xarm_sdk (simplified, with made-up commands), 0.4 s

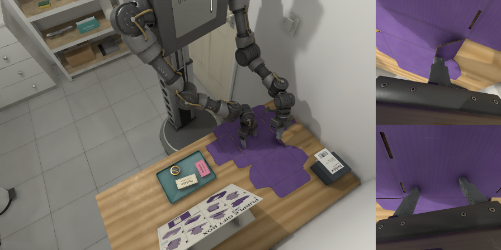R 511 47 757, 31 5 -95, -15 99 0, 85. L 609 155 808, 39 -25 -88, 16 97 -20, 0. Base. Camera 779 -504 1851, -44 27 -86, 61 79 -6
right.set_servo_cartesian([511.0, 47.4, 757.2, 180.0, 18.3, -171.1])
right.set_gripper_position(653)
left.set_servo_cartesian([608.5, 155.4, 807.9, -167.1, 24.8, 176.3])
left.set_gripper_position(0)
base.move(0.0, 0.0, 0.0)

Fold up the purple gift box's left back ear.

right.set_servo_cartesian([511.2, 46.9, 748.0, 179.8, 17.9, -171.2])
left.set_servo_cartesian([607.4, 141.9, 773.5, -162.1, 23.9, 178.4])
left.set_gripper_position(1)
